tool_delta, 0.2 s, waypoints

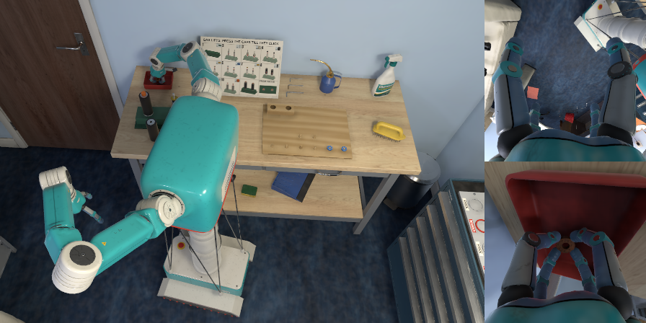R -419 1528 1585, -17 95 26, -69 7 -72, 24, tips 0 -18 123, 19 0 123, 0 20 123, -19 0 124. L -494 1159 570, 0 100 -1, 23 1 97, 126, tips 0 73 123, 73 0 123, 0 -73 123, -73 0 123. Base. Camera 1552, 2 83 56, 100 -3 0

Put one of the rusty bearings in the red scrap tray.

R499499499500500500507t500496500i503500500m500503500r495500500 L500500500 B500500500
